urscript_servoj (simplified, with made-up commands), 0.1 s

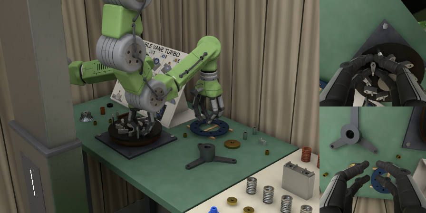R joints -8 -11 29 91 127 140 35, 432 -147 106, 0 0 -100, -17 99 0, 14, tips 19 -15 147, 18 15 147, -18 14 147, -18 -14 146. L joints -50 -26 24 104 134 129 134, 251 -2 65, -1 0 -100, -65 76 0, 0, tips 19 8 146, 18 -6 146, -18 -8 147, -18 10 147. Torso joints 840. Base. Camera -581 -1170 773, 56 72 -40, 78 -62 -3
right: servoj([-0.1419, -0.1986, 0.5126, 1.5878, 2.2081, 2.4351, 0.6051])
right: rq_move(227)
right: set_thumb([0.019, -0.015, 0.147])
right: set_index([0.018, 0.015, 0.147])
right: set_middle([-0.018, 0.014, 0.147])
right: set_ring([-0.018, -0.014, 0.146])
left: servoj([-0.8648, -0.4531, 0.4217, 1.8201, 2.3371, 2.2478, 2.3331])
left: rq_move(255)
left: set_thumb([0.019, 0.008, 0.146])
left: set_index([0.018, -0.006, 0.146])
left: set_middle([-0.018, -0.008, 0.147])
left: set_ring([-0.018, 0.010, 0.147])
set_torso([0.840])
set_base([0.000, 0.000, 0.0000])

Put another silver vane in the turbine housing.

right: rq_move(225)
right: set_middle([-0.018, 0.014, 0.146])
right: set_ring([-0.018, -0.015, 0.146])
left: servoj([-0.8647, -0.4535, 0.4219, 1.8212, 2.3368, 2.2478, 2.3323])
left: set_thumb([0.019, 0.007, 0.146])
left: set_index([0.018, -0.004, 0.145])
left: set_middle([-0.018, -0.003, 0.145])
left: set_ring([-0.018, 0.005, 0.145])
